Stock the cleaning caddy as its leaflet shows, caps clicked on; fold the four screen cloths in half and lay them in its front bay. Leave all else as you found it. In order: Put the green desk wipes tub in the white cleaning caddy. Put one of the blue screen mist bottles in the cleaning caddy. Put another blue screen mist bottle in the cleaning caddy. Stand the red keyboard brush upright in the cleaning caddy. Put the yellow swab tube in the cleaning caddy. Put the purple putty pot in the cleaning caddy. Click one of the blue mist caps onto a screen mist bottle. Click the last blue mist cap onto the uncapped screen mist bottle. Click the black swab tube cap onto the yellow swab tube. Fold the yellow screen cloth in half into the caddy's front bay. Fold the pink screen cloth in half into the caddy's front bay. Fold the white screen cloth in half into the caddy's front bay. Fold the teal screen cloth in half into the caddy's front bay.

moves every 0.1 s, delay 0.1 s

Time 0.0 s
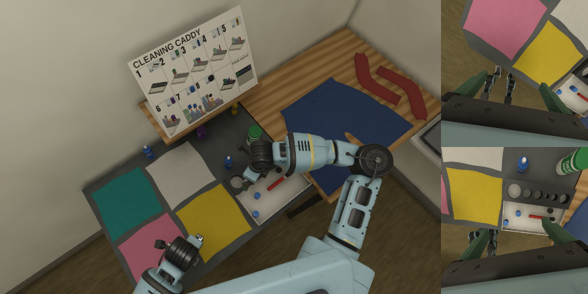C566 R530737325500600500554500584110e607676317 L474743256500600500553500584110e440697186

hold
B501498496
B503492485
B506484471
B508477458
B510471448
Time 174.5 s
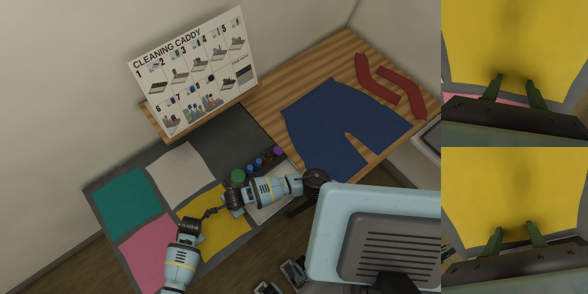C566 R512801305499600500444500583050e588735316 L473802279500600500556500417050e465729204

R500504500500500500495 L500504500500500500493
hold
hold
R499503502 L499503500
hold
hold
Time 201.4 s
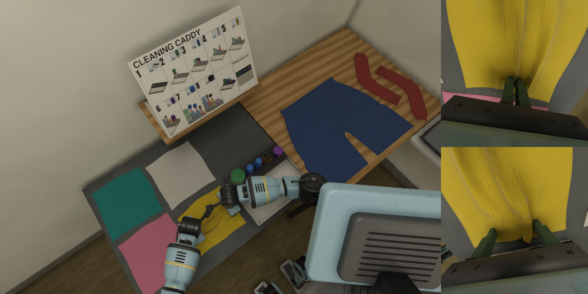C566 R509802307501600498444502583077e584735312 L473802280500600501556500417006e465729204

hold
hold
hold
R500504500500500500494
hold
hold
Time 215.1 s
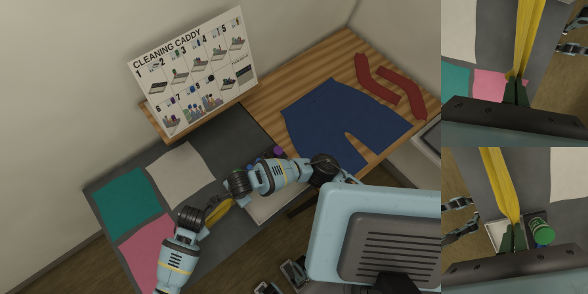C566 R515758308500600500440500580004e589717324 L478758280500600500560500420002e461712205

hold
hold
hold
R506500504 L505500504
R512500509 L511500509
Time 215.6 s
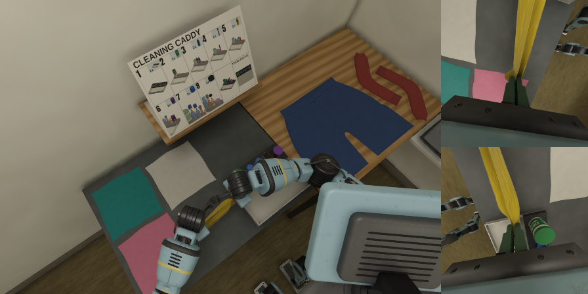C566 R515758308500600500440500580004e589717325 L479758280500600500560500420002e462712206

R518501514e518493516 L517500514
R522501517500499499500e522490519 L521500517
R524499518e524495517 L523499518
R524499518e524500515 L524500518
R524499518 L524500518
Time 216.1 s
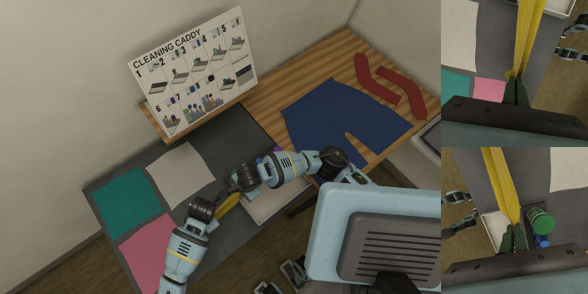C566 R525758316500600500440500580004e601715333 L489757289500600500560500420002e465713217

R524500518 L524501517500499500500e510498523
R524499518 L523499518
R524500517 L523499518
R524500517 L523500518500500501500
R524499518 L524500518
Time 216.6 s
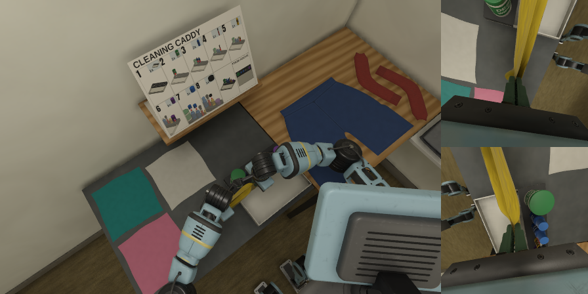C566 R538758325500600500440500580004e614716339 L502757298500600500560500420002e471712229

R524499518 L524500518
R523500518 L523501518
R523502518 L523502518
R523503519499499499500 L523502519500499500500
R523503519 L523503519
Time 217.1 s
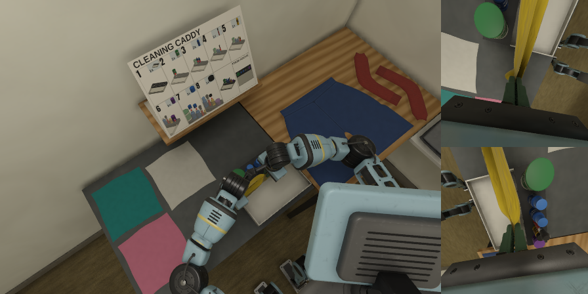C566 R550758335500600500440500580004e627717343 L514758308499600500560500420002e480713241

R523503519 L523503519
R522503519e525497503 L523504518e519497518
R522503519 L523504518
R522504519500499500500 L523504519500499500500
R522506519 L522505518
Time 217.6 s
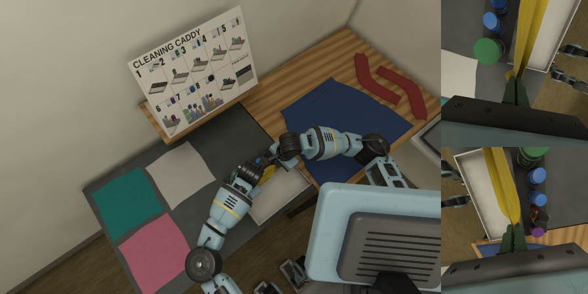C566 R562760346501600500439501579004e639716344 L526760318499600500561500421002e492712252

R520510517 L520510516
R517515514 L517516513
R510520508 L510520508
R503521503 L503520503
R500517501 L500517500
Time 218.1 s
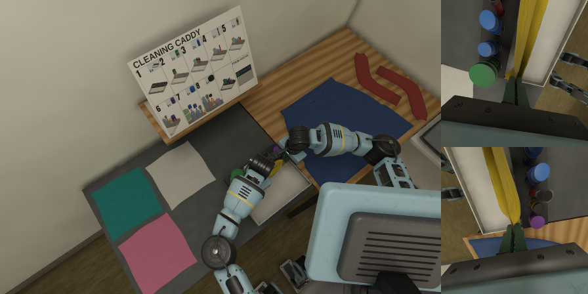C566 R571767353501600500438501579004e646720344 L535767325499600499562500421002e500716256

R500512500 L499513500
R500506500 L500506500
hold
L500500500
hold
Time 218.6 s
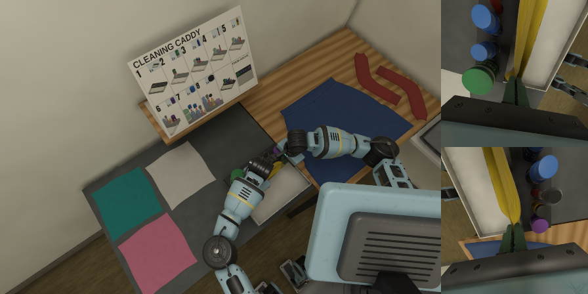C566 R570772353501600500438501579004e647721343 L535771325499600500561500421002e500718256

hold
hold
hold
R500499500
hold
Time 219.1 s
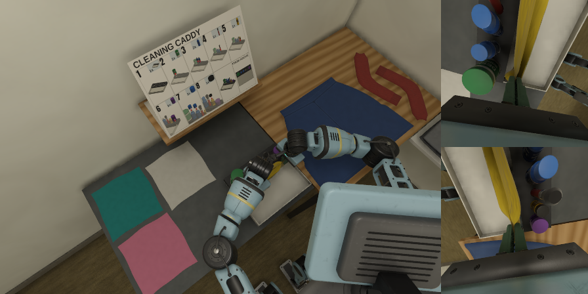C566 R570772353501600500438501579004e646721343 L535771325499600500562500421002e500718256

hold
L500500500500499500500
hold
hold
hold
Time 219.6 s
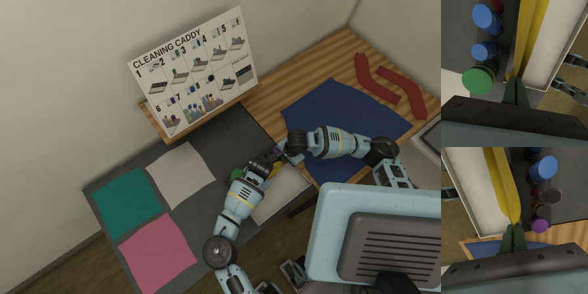C566 R570771353501600500438501579004e646721343 L535771325499600500562500422002e500718256

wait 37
R501503499501499501500 L500503499501500500500
R501506498 L500506498
R501509497502500502500 L501509496502500501500
R501510496502500503500 L502510495502500502500
R503510495503500503500 L503511494503500503500
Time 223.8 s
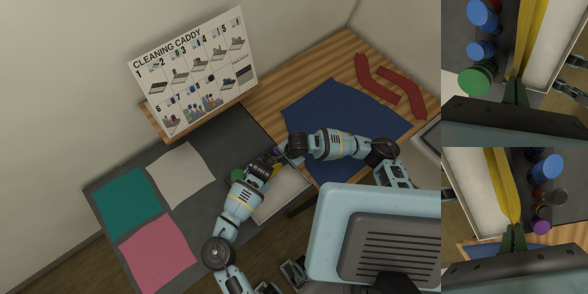C566 R571775351498600502438497578004e649723343 L535775324498600502562503422002e498720255

R504510494505500504500 L504510494505499503500
R504510494506500504500 L504509494505499504500e493502495
R504509494505499504500e513501498 L504509493505500504500
R505508494505499504500 L505508493505500504500
R505508494505500504500 L505509493505499504500
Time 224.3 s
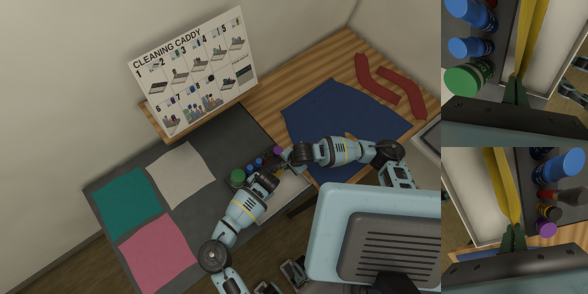C566 R573780348491599512438485577004e655724341 L538780320491599512562515423002e496722252

R505509493505500504500 L504509493505499504500
R504508494505499504500 L504508494505500504500
R504507494506499505500 L504507494506500505500
R505507494506500505500 L505508494506500505500
R505508493506500505500 L505508493506499505500
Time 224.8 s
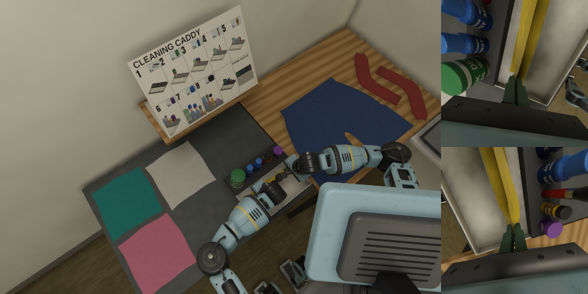C566 R576784345483596522440472575004e662727339 L540784317483596522560527425002e495725251

R505508494506500505500 L504507493506499505500
R505508494506500505500 L504507493506500505500
R504507493506500505500 L505508493506500505500
R504507493506499505500 L505508494506500506500
R505507493506499505500 L505507494506500506500
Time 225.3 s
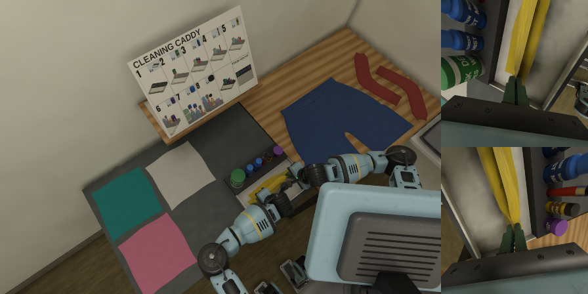C566 R578788342474591532442459571004e668729337 L543788313474591532558541429002e495727250

R505507494506500505500 L505507493506500505500
R505507493506500505500 L505508493506500504500
R505508493506500505500 L505508493506500505500
R505507493506500505500 L505507493506500505500
R505507493506500505500 L505507493506500505500
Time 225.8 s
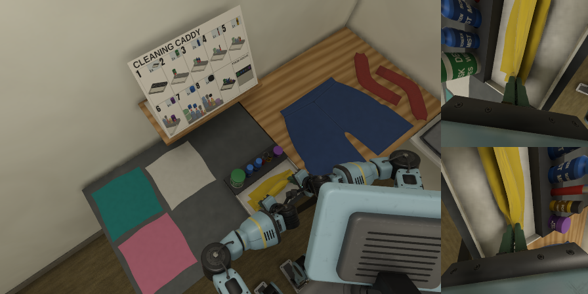C566 R581792338466584542447446565004e673732333 L546792310466584542553554435002e497731250

R505507493506500505500 L504507493506499505500
R505507494505500505500 L505507494505500504500e506503503
R504505495505500504500 L504506495504500504500
R503504496504500503500 L503504496503500503500
R502503497502500502500 L502503497503500502500
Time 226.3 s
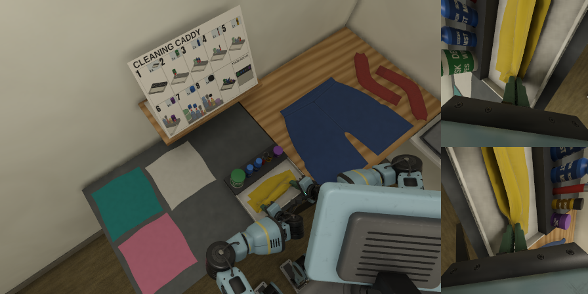C566 R583795335460577549451436560004e677735330 L548795307460578549549563440002e500733251

R501501498501500501500
L500500499
R500500500
L500500500
R500500501500500500518 L500500500500500500520
